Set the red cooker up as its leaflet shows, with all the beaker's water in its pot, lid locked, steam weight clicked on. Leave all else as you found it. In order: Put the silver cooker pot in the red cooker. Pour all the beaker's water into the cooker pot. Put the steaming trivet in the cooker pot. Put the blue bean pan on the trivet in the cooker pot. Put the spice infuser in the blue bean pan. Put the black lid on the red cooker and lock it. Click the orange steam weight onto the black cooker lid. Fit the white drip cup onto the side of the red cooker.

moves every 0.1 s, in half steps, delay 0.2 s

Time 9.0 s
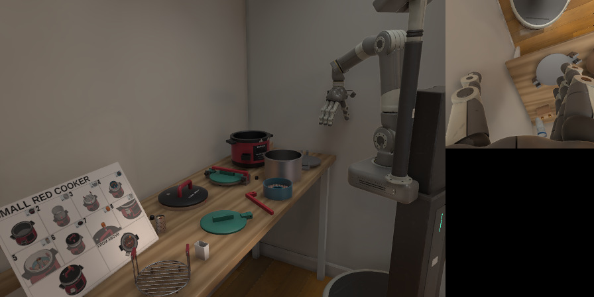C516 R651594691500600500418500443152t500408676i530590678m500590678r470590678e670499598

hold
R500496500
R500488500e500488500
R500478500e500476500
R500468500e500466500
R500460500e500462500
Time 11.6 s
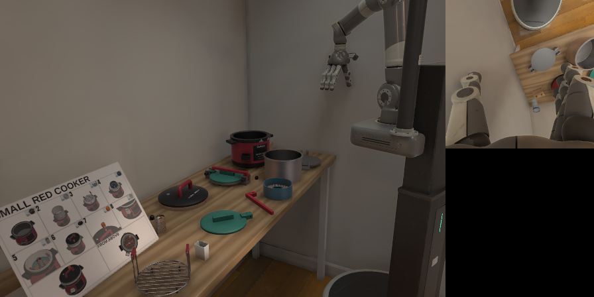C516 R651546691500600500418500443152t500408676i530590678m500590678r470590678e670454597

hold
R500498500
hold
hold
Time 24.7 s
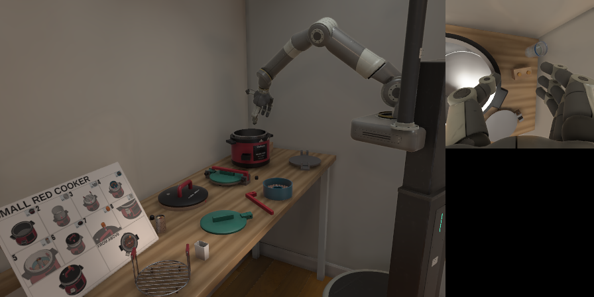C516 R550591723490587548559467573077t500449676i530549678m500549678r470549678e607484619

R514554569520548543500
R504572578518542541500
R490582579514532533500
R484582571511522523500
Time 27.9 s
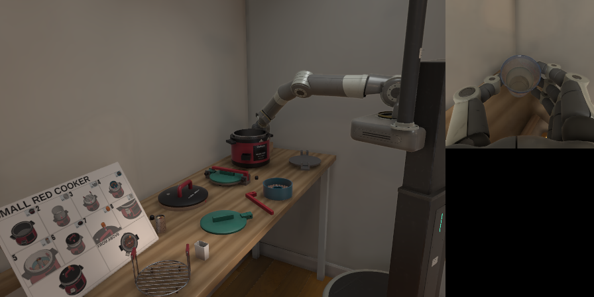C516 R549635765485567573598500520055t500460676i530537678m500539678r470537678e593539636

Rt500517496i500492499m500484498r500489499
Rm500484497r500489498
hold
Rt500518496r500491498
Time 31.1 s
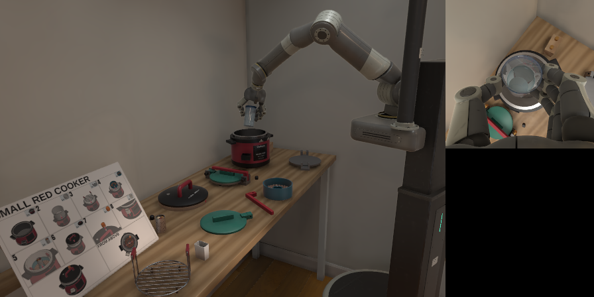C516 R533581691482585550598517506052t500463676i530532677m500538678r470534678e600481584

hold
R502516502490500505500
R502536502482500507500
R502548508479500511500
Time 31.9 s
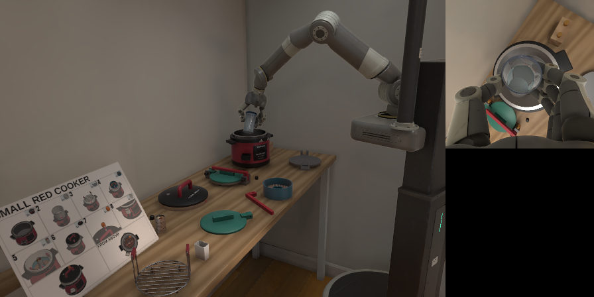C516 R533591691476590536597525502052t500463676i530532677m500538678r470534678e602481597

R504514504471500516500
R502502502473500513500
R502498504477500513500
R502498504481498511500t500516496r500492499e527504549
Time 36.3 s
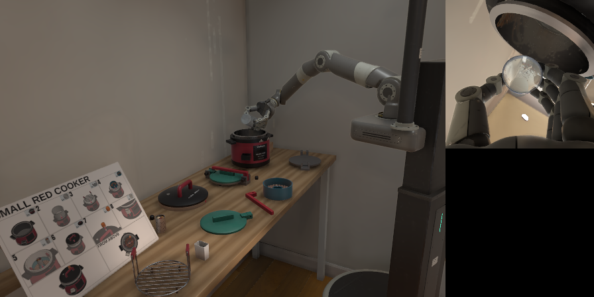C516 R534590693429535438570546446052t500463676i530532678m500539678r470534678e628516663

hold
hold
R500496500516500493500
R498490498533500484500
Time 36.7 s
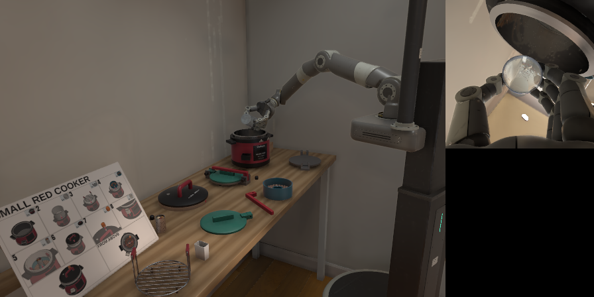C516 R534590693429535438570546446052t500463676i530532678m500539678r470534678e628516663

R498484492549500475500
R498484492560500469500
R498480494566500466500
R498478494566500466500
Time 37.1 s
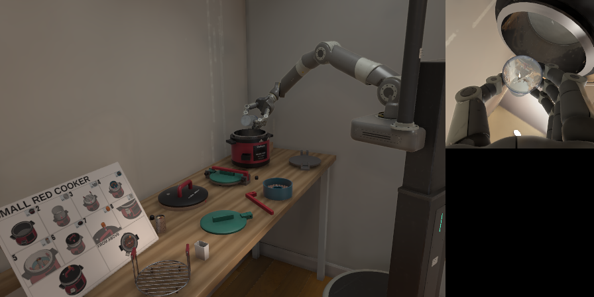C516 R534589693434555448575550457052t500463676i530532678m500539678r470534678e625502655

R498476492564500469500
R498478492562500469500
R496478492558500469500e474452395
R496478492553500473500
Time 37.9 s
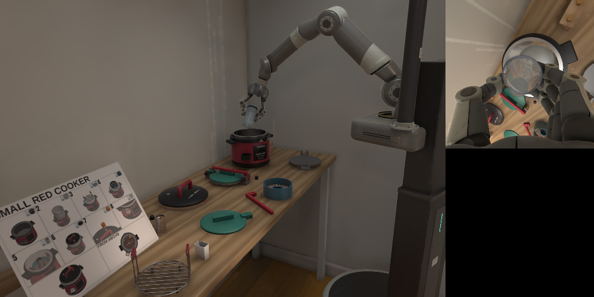C516 R534581692469593521594533497052t500463676i530532678m500539678r470534678e614473611

R520490575537494482500
R534504610527492487500
R538520622523492489500
R534536618521492489500
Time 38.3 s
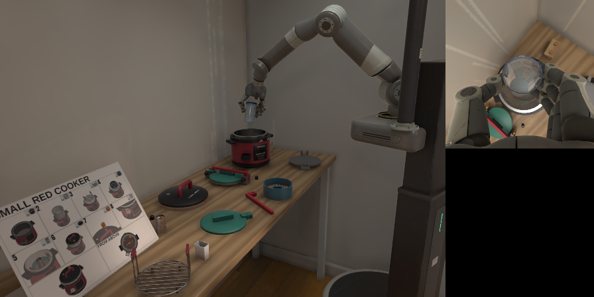C516 R535576699482584551598516508052t500463676i530532678m500539678r470534678e608475598

R528550613519492489500
R524566609518494491500
R522576605514496493500
R519586597512496495500
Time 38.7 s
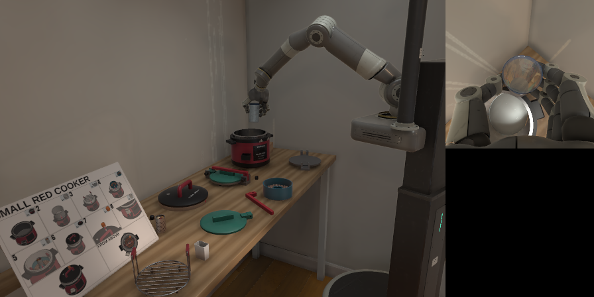C516 R543583725485577562599506516052t500463676i530532678m500539678r470534678e602485609

R515592591510496495500t500514496i500495499
R513598587508498498500
R510604582506498500500
R508602570504498500500t500515496i500494499
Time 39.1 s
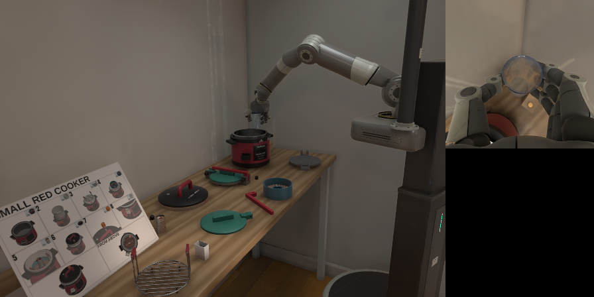C516 R547601747487572568598499519052t500463676i530532678m500539678r470534678e596504624

R505596558
R502584536
R503572514
R500552502
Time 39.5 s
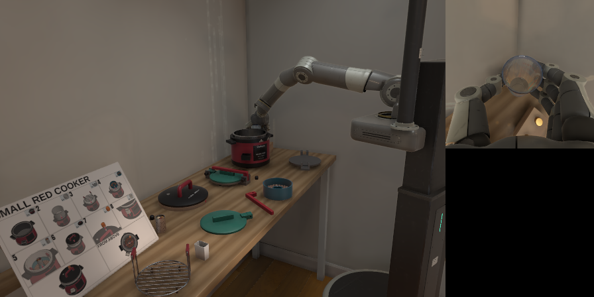C516 R548622764487570570598497520052t500463676i530532678m500539678r470534678e596526638

R500532498
R500516498
hold
hold
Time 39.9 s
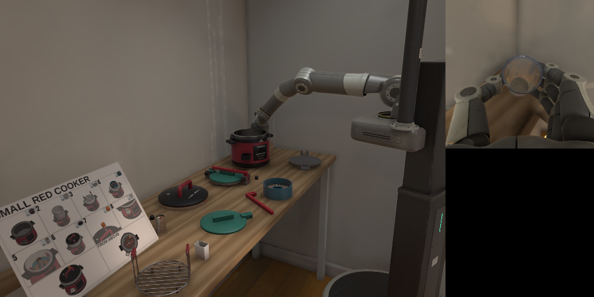C516 R548634766487570571598498520052t500463676i530532678m500539678r470534678e596537640

R500502500
hold
hold
hold
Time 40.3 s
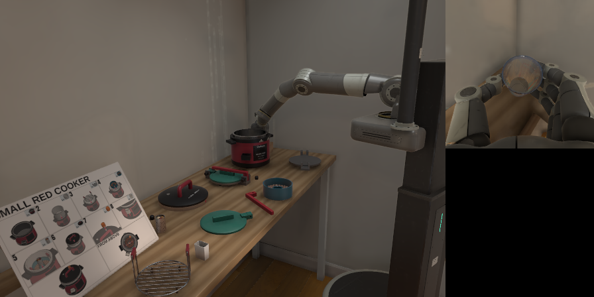C516 R548635765487570571598498520052t500463675i530532678m500539678r470534678e596537640

Rt500509498i500497499m500493499r500496499
Rt500501500i500499500m500499500r500499500
Rt500499500i500501500m500501500r500501500
Rt500497500i500503500m500503500r500503500
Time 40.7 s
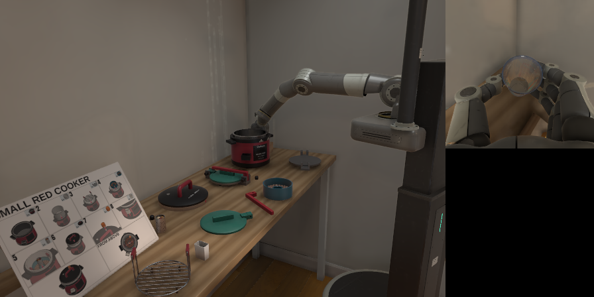C516 R548635765487570571598498520052t500463675i530532678m500539678r470534678e596537640

Rt500497500i500504500m500504500r500504500
Rt500493500i500509500m500507500r500508500
Rt500489500i500513500m500509500r500512500
Rm500506500r500510500
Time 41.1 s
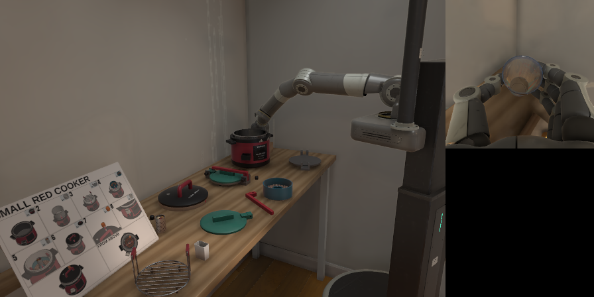C516 R548635765487570571598498520058t500460676i530535678m500541678r470537678e596537640

Rr500506500
hold
hold
hold
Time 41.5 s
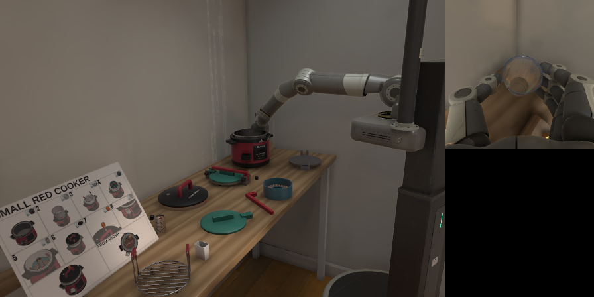C516 R548635765487570571598498520074t500451676i530546678m500549678r470547678e596537640

hold
hold
hold
hold
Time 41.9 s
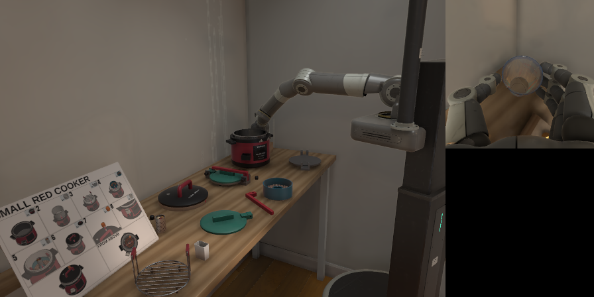C516 R548635765487570570598498520076t500450676i530548678m500549678r470548678e596537640

hold
hold
hold
hold
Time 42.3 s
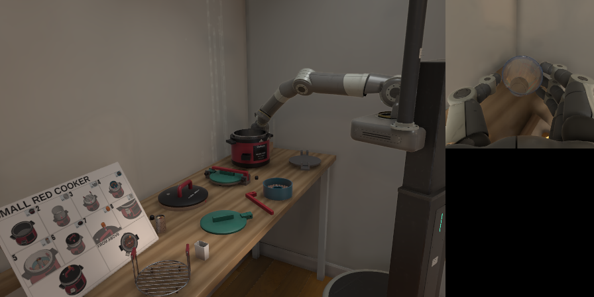C516 R548635765487570571598498520076t500450676i530548678m500549678r470548678e596537640

hold
hold
hold
hold
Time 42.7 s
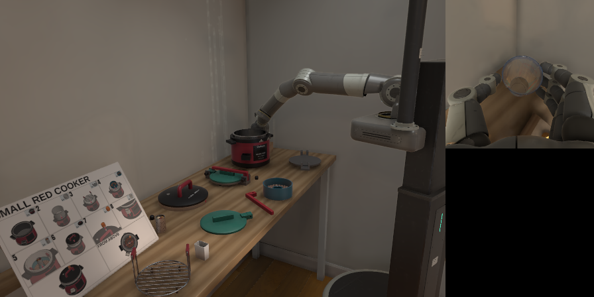C516 R548635765487570571598498520076t500450676i530548678m500549678r470548678e596537640

hold
hold
hold
hold
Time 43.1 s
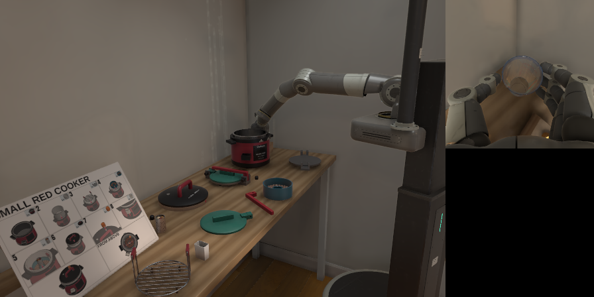C516 R548635765487570571598498520076t500450676i530548678m500549678r470548678e596537640

hold
hold
hold
hold
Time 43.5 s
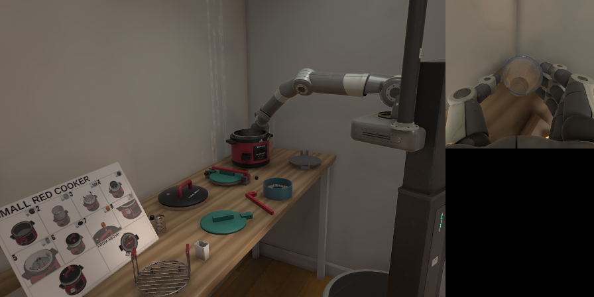C516 R548635765487570571598498520076t500450676i530548678m500549678r470548678e596537640

hold
hold
hold
hold
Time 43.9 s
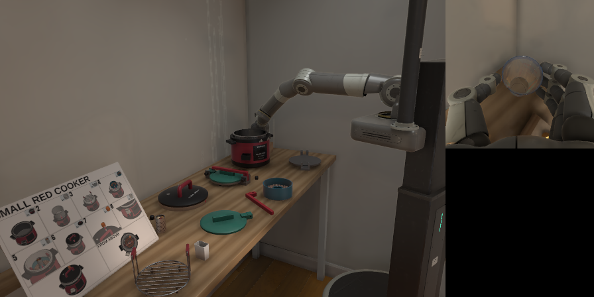C516 R548635765487570571598498520076t500450676i530548678m500549678r470548678e596537640

hold
hold
hold
hold
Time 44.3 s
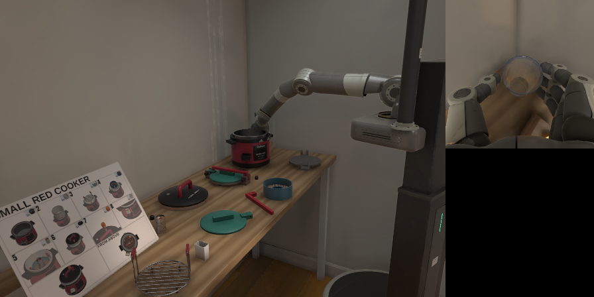C516 R548635765487570571598498520076t500450676i530548678m500549678r470548678e596537640

R503478486
R506456470
R506434454
R505424446500500498500t500504501i500496501m500496500r500496500e489412452
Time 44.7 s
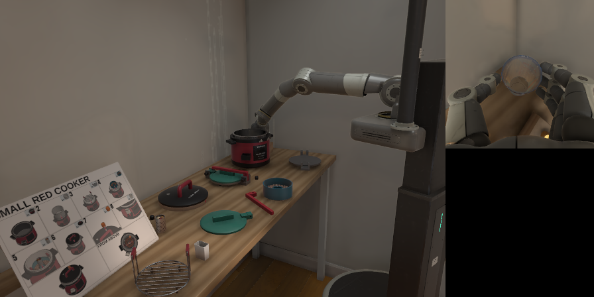C516 R548635765487570570598498520076t500450676i530548678m500549678r470548678e595535639

R483416443498496492500t500512501i500488501m500488500r500488500e498414454
R461414438495488486500t500512500r500488500e502424458
R450414429491480476500t500512500i500488500m500488500r500488500e512424463
R454414420488472469500t500513500i500487500m500487500r500488500e523422473
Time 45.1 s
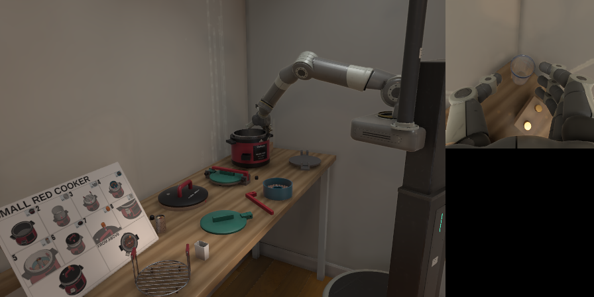C516 R549620755487570571598497521073t500451676i530546678m500547678r470547678e593516629

R463420414484462463500t500513500i500487500m500487500r500487500e533422482
R469430409480452459500t500513500i500487500m500487500r500487500e538430492
R475444411478446459500t500513500i500488500m500487500r500487500e540442500
R481458413478444459500t500504499i500497499m500497499r500498499e536456506
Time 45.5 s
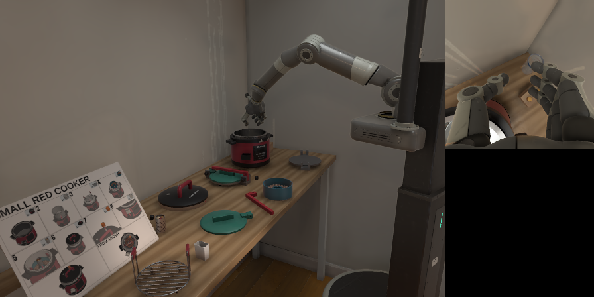C516 R538599735489578562588479543038t500468676i530528679m500529679r470529678e598499622

R485470415478442461500t500510497i500494498m500494498r500495498
R486480419476442465500t500502499i500498499m500498499r500498499
R486492419476442469500t500509497i500495499m500494499r500494499
R488500425477442473500t500513495i500493498m500492498r500492498
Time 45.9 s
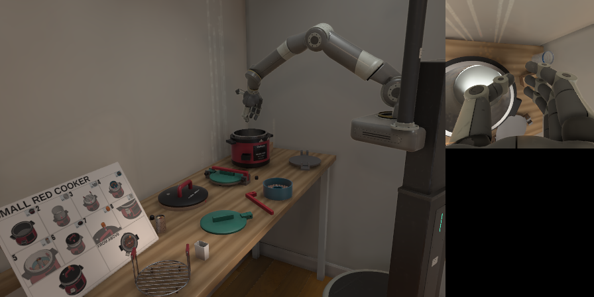C516 R534590715492589545553466578019t500478676i530519678m500520678r470520678e605488622

R489506437479452481500t500500501i500500501m500499501r500499501
R492508456485466487500t500500501i500500501m500500501r500501501
R495506478492482492500t500493504i500503502m500503502r500503502
R498502494496494498500t500496502
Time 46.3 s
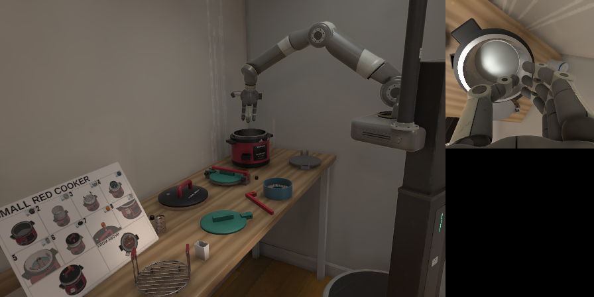C516 R531589698495596527510473596002t500488672i530513676m500513676r470514676e608486624

hold
Ri500501500m500501500
hold
B494500506
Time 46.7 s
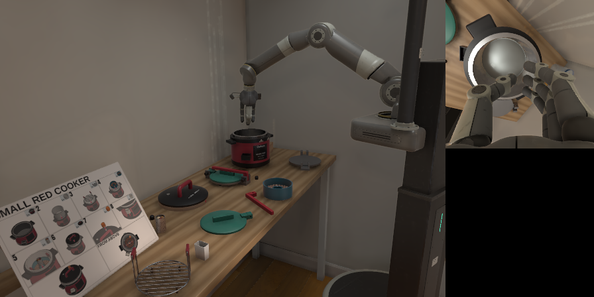C516 R531590695496597524501476597010t500482676i530516678m500516678r470516678e608487625

B483500518
B471499531
R501494490 B460498542
R500498492 B451498551
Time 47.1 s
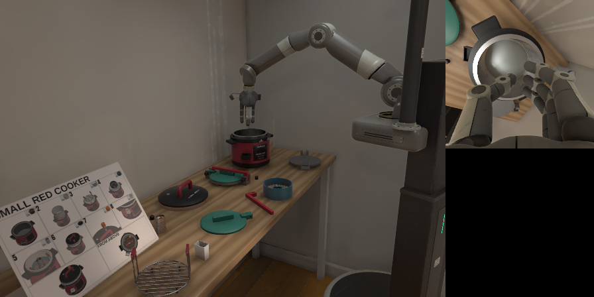C516 R530591690495597523499477597011t500482676i530517678m500517678r470516678e609487621

R502498496 B444497556
R502498500 B439497563
B437496565
B437496565
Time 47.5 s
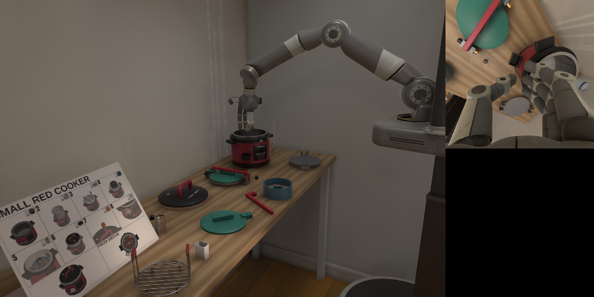C516 R526590648492597522484477596011t500482676i530517678m500517678r470516678e615487593

B439496562
R502500504 B443497557
B450497550
B459498542
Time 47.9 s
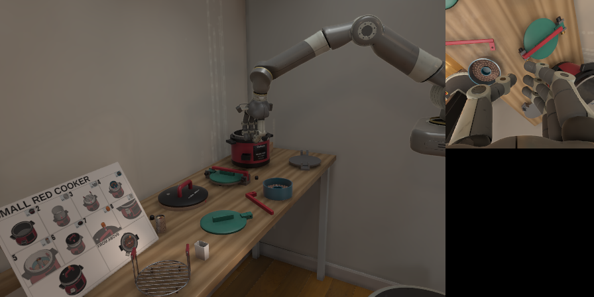C516 R532590593487597520465477591011t500482676i530517678m500517678r470516678e630487557

R498502504 B470499531
B481499518
B493499508
R498502506 B503499504
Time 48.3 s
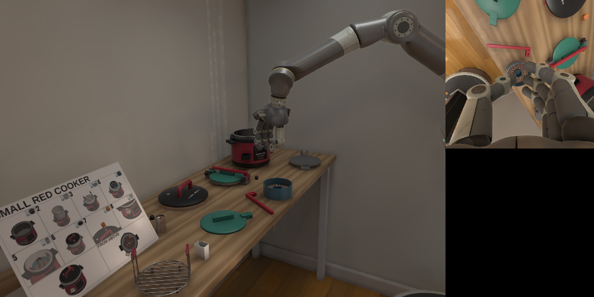C516 R542590558485597519453476585011t500482676i530517678m500516678r470516678e644487535

B512500508
B521500515
B529500520
R496502498 B536500525
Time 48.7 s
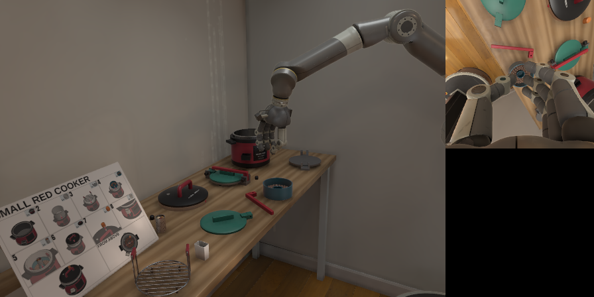C516 R542590556484597518452476584011t500482676i530517678m500517678r470516678e644487534

B543501529
B549501533
B554502535
B559502538
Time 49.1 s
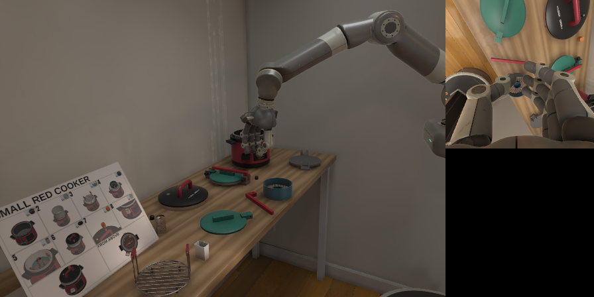C516 R526590549483597517446477581011t500482676i530517678m500516678r470516678e629487534

R500500498 B564502539
B567503540
B568503542
B568503541
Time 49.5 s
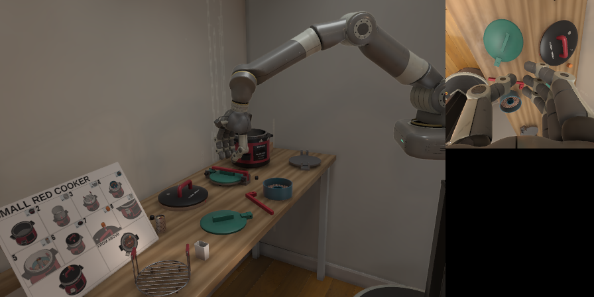C516 R500590535481597515438477575011t500482676i530517678m500516678r470516678e605487532

B569503541
B568503540
B565503538
B562503536
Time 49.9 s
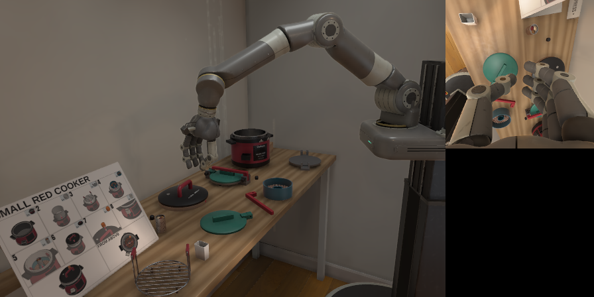C516 R472590516480597512428477566011t500482676i530517678m500516678r470516678e576487526

B558502534
B553502530
B547502527
B540502523
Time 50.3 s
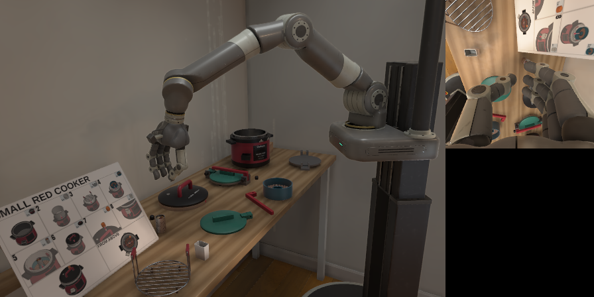C516 R449590495478597510421477557011t500482676i530517678m500516678r470516678e551487518

B533501518
R500498504 B525501513
B518501509
B509501505
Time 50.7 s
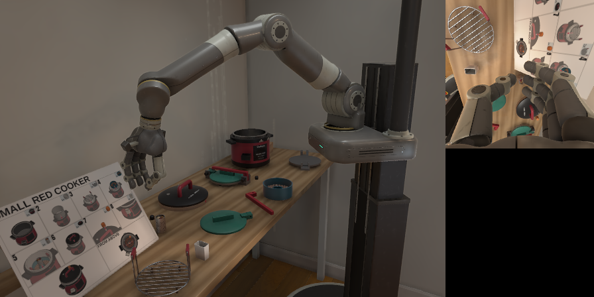C516 R435590480478597508417477551011t500482676i530517678m500516678r470516678e536487511

hold
hold
hold
hold
